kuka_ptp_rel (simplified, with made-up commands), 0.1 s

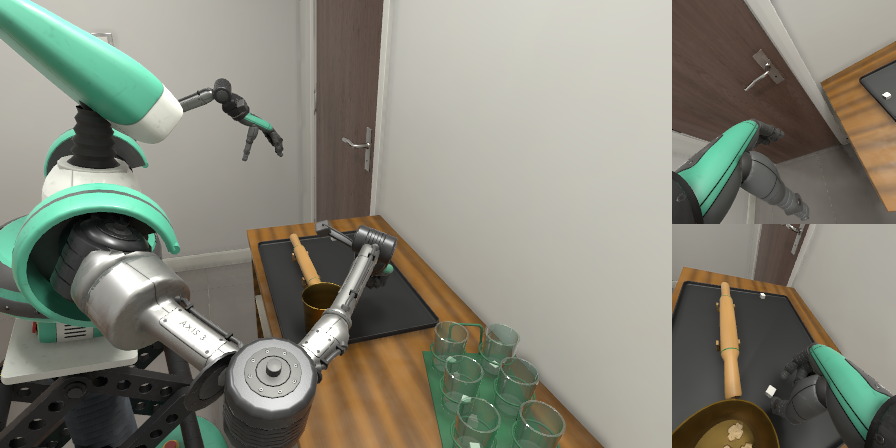R joints 70 63 -60 110 90 -58 4, 507 -155 868, -17 19 -97, 76 64 0, 17, tips 15 25 125, 15 69 125, 7 43 74, -10 40 66, -21 39 60. L joints 73 88 -41 109 81 -76 25, 504 416 1023, 0 0 -100, -100 -7 0, 96, tips 15 12 123, 21 -104 125, 4 -107 126, -13 -107 122, -28 -103 103. Torso joints 184. Base. Camera 117 -775 1387, 43 79 -44, 88 -47 2

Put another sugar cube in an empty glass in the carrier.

R: PTP_REL {A1 0.29, A2 -0.10, A3 -0.71, A4 1.86, A5 -3.61, A6 0.02, A7 0.26}
R: GRIP(16.8)
L: PTP_REL {A1 -0.01, A2 0.08, A3 0.00, A4 0.02, A5 0.06, A6 0.05, A7 -0.02}
